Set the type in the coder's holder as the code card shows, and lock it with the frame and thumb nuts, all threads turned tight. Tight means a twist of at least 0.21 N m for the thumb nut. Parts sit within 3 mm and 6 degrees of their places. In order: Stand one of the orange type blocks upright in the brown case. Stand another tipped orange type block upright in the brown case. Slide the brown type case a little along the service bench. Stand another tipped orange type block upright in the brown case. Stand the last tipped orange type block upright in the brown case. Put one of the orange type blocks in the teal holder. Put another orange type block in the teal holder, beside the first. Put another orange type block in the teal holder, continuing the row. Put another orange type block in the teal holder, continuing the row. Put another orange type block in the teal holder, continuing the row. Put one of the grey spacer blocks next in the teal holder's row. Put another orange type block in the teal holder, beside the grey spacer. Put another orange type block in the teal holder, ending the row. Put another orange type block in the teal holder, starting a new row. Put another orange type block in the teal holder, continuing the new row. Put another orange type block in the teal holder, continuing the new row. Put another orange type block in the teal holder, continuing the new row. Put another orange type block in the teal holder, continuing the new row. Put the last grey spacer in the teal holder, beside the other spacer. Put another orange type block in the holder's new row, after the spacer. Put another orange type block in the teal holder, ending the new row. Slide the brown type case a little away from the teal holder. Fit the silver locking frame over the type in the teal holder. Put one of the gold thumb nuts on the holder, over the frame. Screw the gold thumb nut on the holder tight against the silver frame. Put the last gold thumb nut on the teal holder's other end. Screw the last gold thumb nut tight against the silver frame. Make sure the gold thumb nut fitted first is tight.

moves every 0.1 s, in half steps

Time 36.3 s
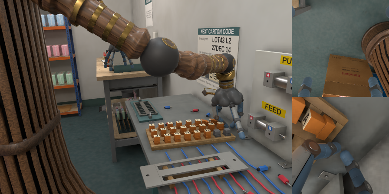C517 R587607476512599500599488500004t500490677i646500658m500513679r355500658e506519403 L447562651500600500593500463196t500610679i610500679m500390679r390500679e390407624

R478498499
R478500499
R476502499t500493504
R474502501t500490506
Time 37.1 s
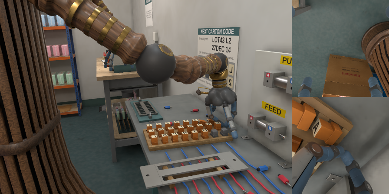C517 R580606477513599500599487500000t500496674i646500658m500514679r355500658e503522398 L447562651500600500593500463196t500610679i610500679m500390679r390500679e390407625

R472506501t500478510
R482500499t500477510
R492490500t500476511
R496474500t500478510
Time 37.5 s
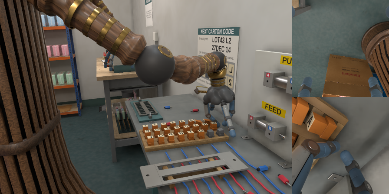C517 R579604477512599500599488500010t500484680i646500658m500513679r355500658e503523397 L447562651500600500593500463196t500610679i610500679m500390679r390500679e390407625

R494458500t500483507e512484495
R492448498t500489504e514480491
R496446496t500502499e512480495
R500454498t500514495e512482501
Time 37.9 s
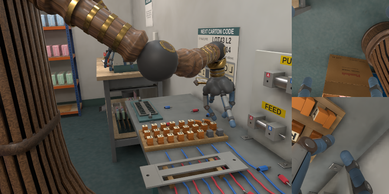C517 R578593477512599500599488500020t500474685i646500658m500513679r355500658e505520395 L446562651500600500593500463196t500610679i610500679m500390679r390500679e390407624

R500466498t500515494
R500480498
Rt500504498
hold
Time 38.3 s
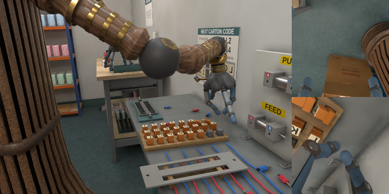C517 R578590477512599500599488500007t500487679i646500658m500513679r355500658e506518394 L447562651500600500593500463196t500610679i610500679m500390679r390500679e390407624

hold
R476498503500488504500t500498500m500502500
R456498506498472508500t500492500m500508500
R448498507496448508500t500490500m500510500
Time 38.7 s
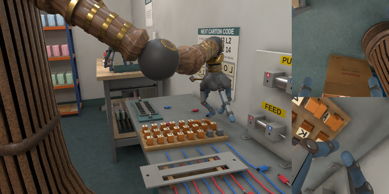C517 R572590478509600500598492515016t500482679i646500658m500517679r355500658e505519393 L447562651500600500593500463196t500610679i610500679m500390679r390500679e390407624

R448498507496428508500e508486490
R456498506496418508500e514476491
R466498504496414508500e516474495
R472498503498414508500e518474497
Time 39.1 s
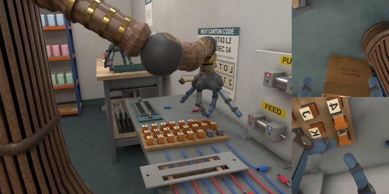C517 R563590480504600500570497571027t500477679i646500658m500523679r355500658e507516390 L447562651500600500593500463196t500610679i610500679m500390679r390500679e390407625

R476500503498416506500e516474497
R480500503498418504500e514476501
R482504503500424504500e514478505
R498512502500440504500
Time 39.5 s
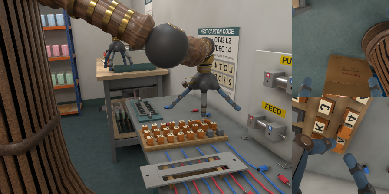C517 R559591481500600500517500599027t500477679i646500658m500523679r355500658e510510389 L447562651500600500593500463196t500610679i610500679m500390679r390500679e390407625

R512520501500458502500
R510514501500478500500
hold
R498498498502500500500
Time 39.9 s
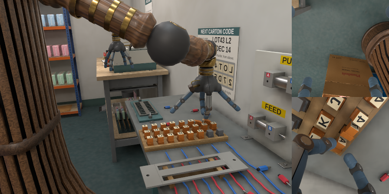C517 R561594481500600500502500600027t500477679i646500658m500523679r355500658e511509391 L447562651500600500593500463196t500610679i610500679m500390679r390500679e391407625

hold
hold
R498510500
R498522502
